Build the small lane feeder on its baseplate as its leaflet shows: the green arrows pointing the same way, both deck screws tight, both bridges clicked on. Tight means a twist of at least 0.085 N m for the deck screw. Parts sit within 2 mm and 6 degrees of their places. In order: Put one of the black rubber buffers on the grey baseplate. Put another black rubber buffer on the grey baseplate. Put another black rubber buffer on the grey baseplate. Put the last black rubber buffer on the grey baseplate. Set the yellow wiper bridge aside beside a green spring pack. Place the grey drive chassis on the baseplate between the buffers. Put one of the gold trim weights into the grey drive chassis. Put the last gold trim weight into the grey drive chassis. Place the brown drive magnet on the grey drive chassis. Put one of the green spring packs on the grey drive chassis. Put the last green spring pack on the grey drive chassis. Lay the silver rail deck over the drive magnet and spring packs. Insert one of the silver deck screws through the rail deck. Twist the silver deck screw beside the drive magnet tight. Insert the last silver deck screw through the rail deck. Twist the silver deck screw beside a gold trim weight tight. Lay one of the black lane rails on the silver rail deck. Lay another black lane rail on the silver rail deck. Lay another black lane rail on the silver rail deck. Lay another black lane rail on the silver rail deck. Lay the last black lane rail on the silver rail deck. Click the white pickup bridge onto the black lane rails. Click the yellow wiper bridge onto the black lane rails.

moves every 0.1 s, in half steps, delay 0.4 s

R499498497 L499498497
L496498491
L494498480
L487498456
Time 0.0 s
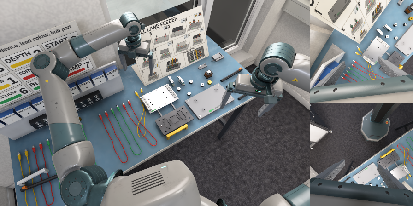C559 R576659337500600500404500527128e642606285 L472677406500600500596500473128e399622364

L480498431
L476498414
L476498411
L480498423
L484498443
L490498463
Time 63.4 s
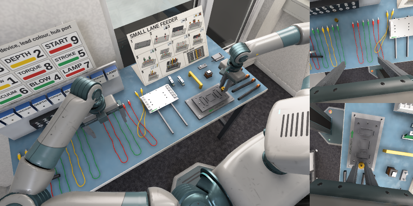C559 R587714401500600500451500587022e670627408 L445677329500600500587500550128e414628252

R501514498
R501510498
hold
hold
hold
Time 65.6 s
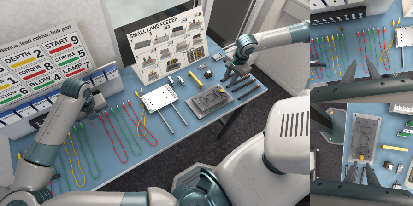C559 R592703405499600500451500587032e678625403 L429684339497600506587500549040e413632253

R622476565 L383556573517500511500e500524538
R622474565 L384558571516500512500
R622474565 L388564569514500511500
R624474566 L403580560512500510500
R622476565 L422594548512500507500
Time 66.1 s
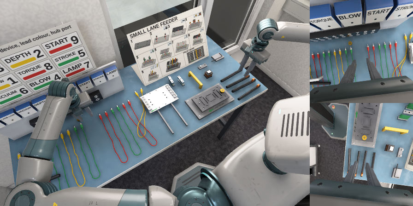C559 R615696417499600499451500587032e696632391 L407695353492599515587499549040e412637258

R614476563 L450596530
R604478556 L473586516
R584482543 L489560507e501522510
R561488531 L494534501
R534492517 L498514499
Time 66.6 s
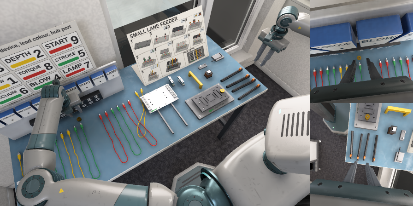C559 R638691430499600499451500587032e706639381 L386709366487596523587500549040e413643266

hold
L501502498
R503498499
hold
hold
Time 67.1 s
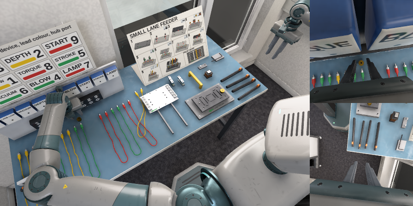C559 R653688439499600499451500587032e709642378 L383721368486596525587500549040e413648268

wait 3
R498498499 L499498497
L498498496
hold
hold
R499496497
hold
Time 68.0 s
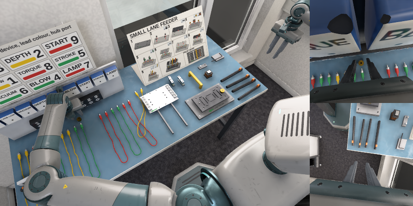C559 R654688439500600500451500587032e709642378 L383721368486596525587500549040e413648268

hold
R499498497 L502514494
L501528491
L501538491502500501500
L500538493
L500528496
hold
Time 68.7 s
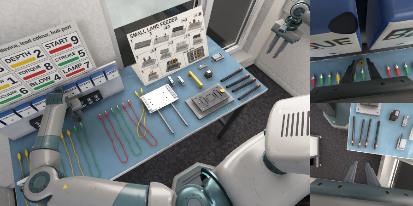C559 R654688439500600500451500587032e709642378 L383722368486596525587500549040e413648268

hold
L501500498500500500460
hold
hold
hold
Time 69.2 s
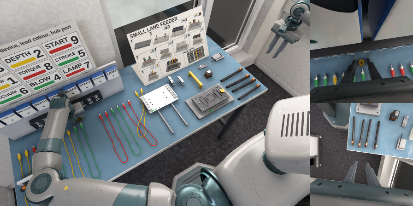C559 R654688439500600500451500587032e709642378 L383728367485595526587500549040e413651267

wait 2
L501478498
L501454498
L506416499
L516386501500504500500e500454500
L541374502500510500500e500448496
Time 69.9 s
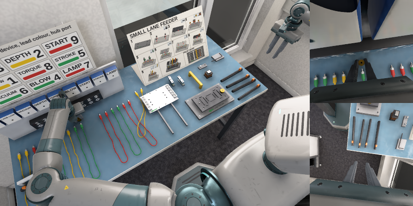C559 R654688439500600500451500587032e709642378 L383729367485595526587500549023e413651267

L568376505500518500500e501446498
L597400507498526499500
L622426509498532499500
L640454510498536499500
L649472511500538500500
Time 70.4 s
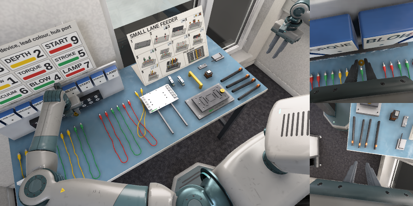C559 R654688439500600500451500587032e709641378 L386711367486595527588500547023e413645266

L653482512500540500500
L655486513499542497500e504488524
L658488512499542497500
L658488512499542497500
L656488511499542497500
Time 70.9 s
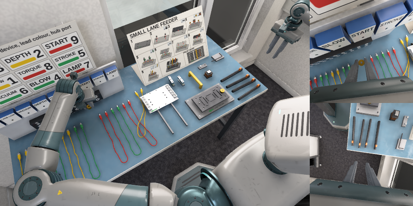C559 R654688439500600500451501587032e709642378 L410699370491595529596501527023e413640265

L656490511499542497500
L655490510501542498500e514490563
L655490510500542500500e517486570
L655488510500540500500e522482578
L655488510498540499500e524484582
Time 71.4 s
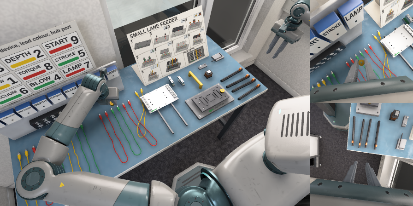C559 R654688439500600500451501587032e709642378 L440697373500596530600501499023e414638271

L655488510499540497500e530486587
L655488510499542497500e537486594
L655488510501542498500
L656488508501542498500
L654488507501540498500
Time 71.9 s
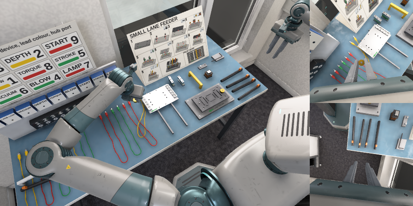C559 R654688439500600500451500587032e709642378 L470695376507596528596501472023e417635284

L654488507500540500500
L654488507500540500500e569486608
L653486509500542500500e577486607
L653486509501542498500e581488603
L653490509501542498500e588490600
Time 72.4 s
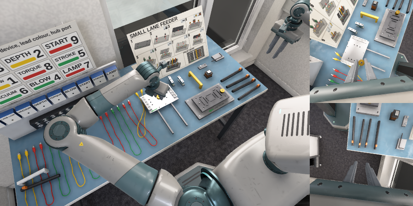C559 R654688439500600500451501587032e709642378 L501693378515596525585500447023e425632303

L651502508501540498500
L645520506501538498500
L627552505501534498500
L604582504501528498500
L570602502501518498500
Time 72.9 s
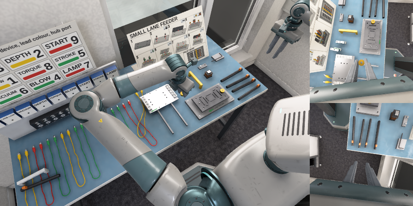C559 R654688439500600500451501587032e709641378 L530691381521596520567500426023e440629324

L540602500501510498500
L518578497
L508550495
L502526497
L499512497
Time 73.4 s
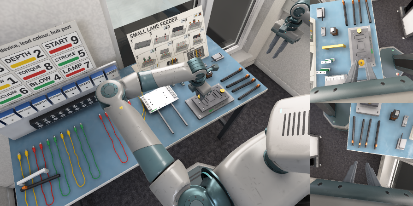C559 R654688440500600500451500587032e709642378 L552704382525596515551500414023e456636339

hold
hold
hold
hold
hold
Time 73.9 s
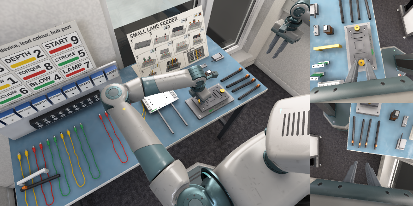C559 R654688439500600500451500587032e709642378 L554713382526595515550500413023e457643341

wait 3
L499504497
L498510496e502502501
L498516496
L497516498
L497516498
L498516499
L499516497
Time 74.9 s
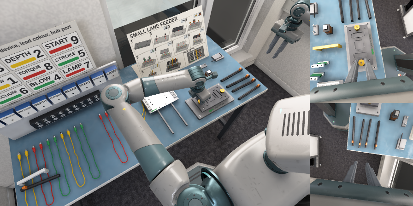C559 R654688439500600500451500587032e709642378 L554714382526595515550500413023e457644341

L499514497
hold
L499504497
hold
hold
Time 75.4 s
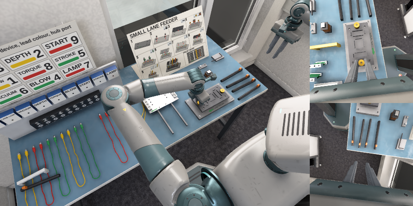C559 R654688439500600500451500587032e709642378 L553718382526596515550500413023e457646341

L499502497499500502510
L499502497499500502509
hold
hold
hold
hold
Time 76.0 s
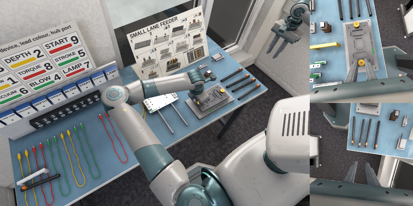C559 R654688439500600500451500587032e709642378 L553718382525596515550500413033e457646341

R482504498500500500520 L499478497
R461510502e485482516 L498454496
R427522506501502498500e468468536 L488420490
R397532510e450458553 L468398480498500503500
R375538511e435454565 L436402462496500507500
R365542512502502501500 L408418444494502510500
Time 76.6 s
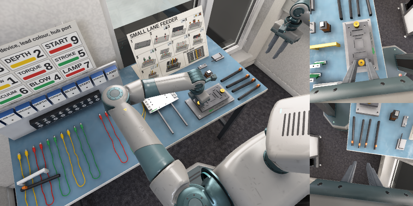C559 R653689440500600499451500587052e708642378 L553717382525596514550500413032e457646341

R362544512501504503500 L385442432493502512500
R361546514 L373458424491500514500
R361546514 L366468420491500514500e420466409
R359546513502502501500 L364470419490500515500
R359546513502502501500 L364472419490500515500
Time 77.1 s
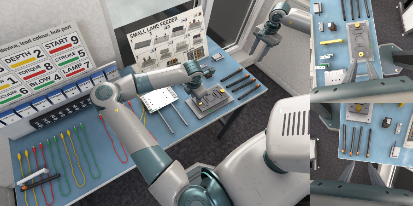C559 R632696442501600500452501588052e699634388 L543701377522597513550500413032e452635336

R359544510e381488569 L364472419490500515500
R359540503501502503500e381488562 L364472419490500515500
R360534490501502503500e383490554 L364472419490500515500
R371524476e394494544 L369474422490500515500
R387518462e410494533 L379476426490500515500
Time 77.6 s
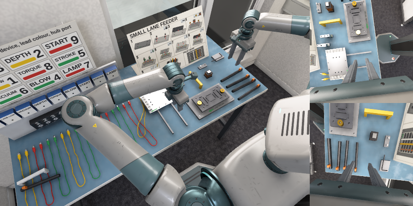C559 R606705445501600500454501589052e681629402 L518694362513599508550500413032e436628318

R416522464 L403480441
R447532471 L431486456494500510500
R473532483 L459490474
R489524491
R498512496
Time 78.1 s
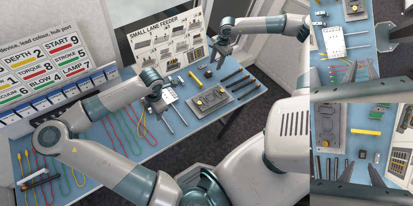C559 R580711443501600500455501589052e659627412 L493689348504600502550500413032e424625297

hold
hold
L499500497
hold
hold
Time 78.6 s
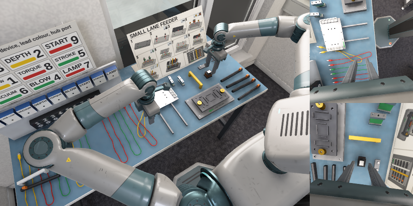C559 R575716440500600500455500589052e654628414 L486688344500600500550500413032e421624289

hold
R499510497
R498524496
R498538496
R497546498
R498546499
R499540497
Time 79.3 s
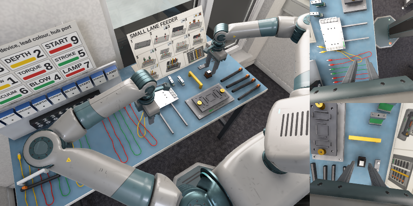C559 R575717440500600500455500589052e654628414 L485688344500600500550500413032e421624289

R501526498
hold
hold
R499500497500500500460
R499498497500500500460
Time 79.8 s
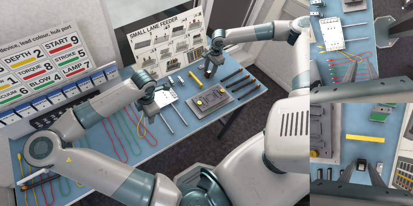C559 R575725440500600500455500589052e653633415 L485688344500600500550500413032e421624289

R499498497500500500460
R500498496500500500490
R500498496500500500490
R500498496500500500490
hold
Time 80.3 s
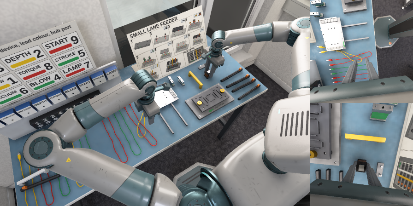C559 R575727440500600500455500589035e653634415 L486688344500600500550500413032e421624289

hold
R501498498
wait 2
R501480498
R499460497
R498426492e504464493
R497402479e506452490
R496400450500498500500e510450488
R491412421e510454488
R487436393500496500500e506464490
R485452377e498466492
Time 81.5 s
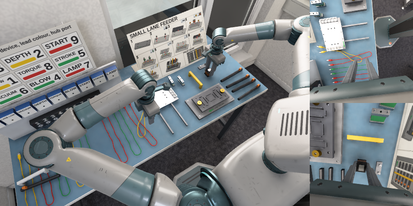C559 R575721439500600500455500589036e653632415 L486688344500600500550500413032e421624289

R484462367500496500500e494470494
R485466363498496499500e488472497
R485470363498496499500e477470499
R485478366498496499500e468472501
R488500384e464482505
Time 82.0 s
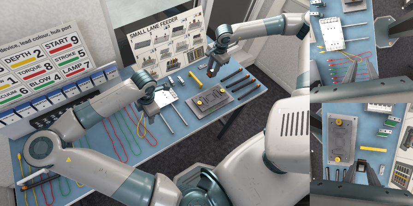C559 R573706423500600501454499589036e656623412 L486688344500600500550500413032e421624289

R490526406e465500511
R493548439e467520515
R496558465e476530516
R501548484e484526511 L501498498
R501530491
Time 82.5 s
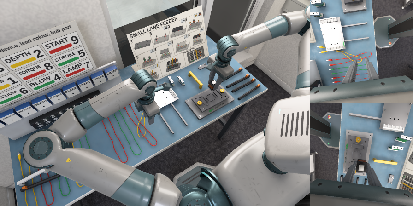C559 R570703398500600501451499587036e652617412 L485688344500600500550500413032e421624289

hold
hold
R501500498
hold
hold
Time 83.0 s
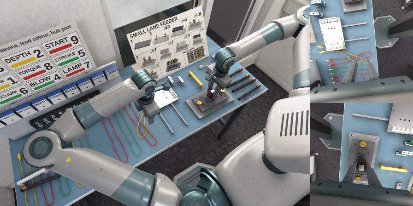C559 R569712392500600500451500587036e648620414 L485688344500600500550500413032e421624289

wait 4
R502496497
hold
hold
hold
R502502494
R503508492
R503514492
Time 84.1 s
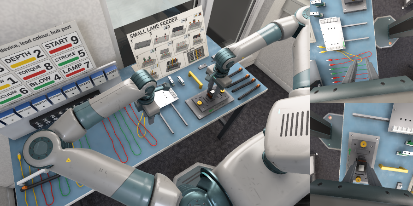C559 R569713392500600500451500587036e648621414 L485688344500600500550500413032e421624289

R502514494
R500514496
R499510497
R501506498
hold
R502500497
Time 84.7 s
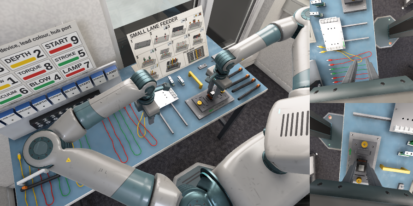C559 R570715391500600500451500587036e647622414 L485688344500600500550500413032e421624289

hold
hold
R502500497500500500510
R502500497500500500508
R501500498
hold
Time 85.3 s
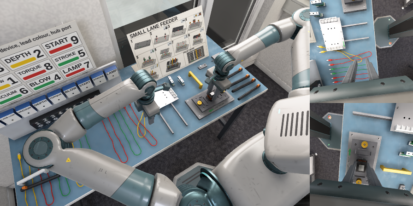C559 R570716391500600500451500587036e647623415 L485688344500600500550500413032e421624289

hold
hold
R501480498
R500458500
R496426502e509458486
R487408509500500500528e502450485
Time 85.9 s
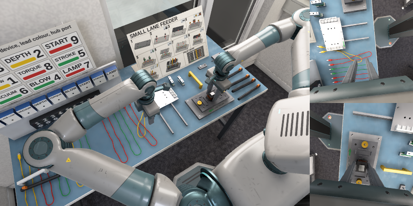C559 R570717391500600500451500587044e647623415 L485688344500600500550500413032e421624289

R466416521e482454491
R440442538e454470502
R415480555500498500500e426490512
R398508568e408504518
R389526574
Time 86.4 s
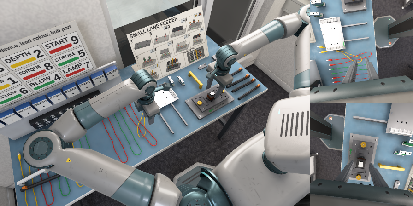C559 R569706392500600500451500587072e648618413 L485688344500600500550500413032e421624289

R387532578
R390532584
R396526590
R410520597
R429516594e429528505
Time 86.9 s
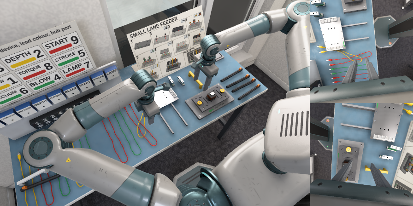C559 R551704404500600499451501587072e635616415 L485688344500600500550500413032e421624289

R450524575
R471534550
R486534526
R495524511
hold
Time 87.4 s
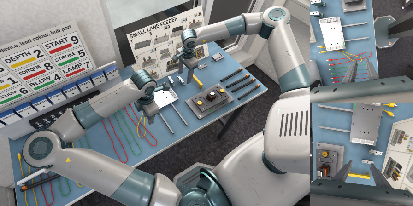C559 R533708421501600499451501587072e617622417 L485688344500600500550500413032e421624289

R502504501
hold
hold
hold
hold
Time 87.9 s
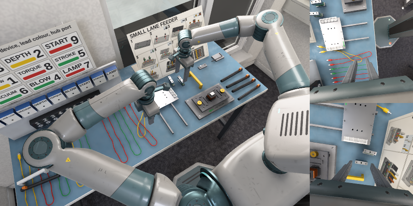C559 R530713426500600500451500587072e613625417 L485688344500600500550500413032e421624289

R502512497500502500500
R500526496500504500500
R500542496
R500550496
R501548498
R501542498
R501526498
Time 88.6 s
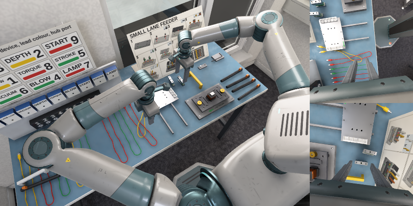C559 R530715426500600500451500587072e612627418 L485688343500600500550500413032e421624289

hold
hold
R501500498500502500460
R503500499500502500460
R503500499500500500460
